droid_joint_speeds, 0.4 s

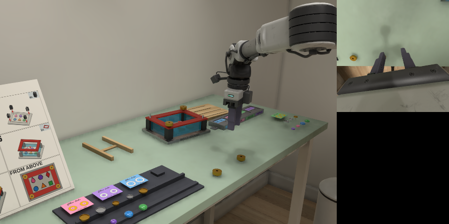R joints -89 102 104 132 91 71 126, 559 155 94, 1 0 -100, 22 -98 0, 44. Torso joints 684. Base. Camera -21 1127 499, 63 -71 -32, -74 -67 3

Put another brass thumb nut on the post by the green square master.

[-0.44, -0.01, 0.17, 0.15, 0.18, -0.11, -0.75, 0.60, 0.000, 0.000, 0.000, 0.000]
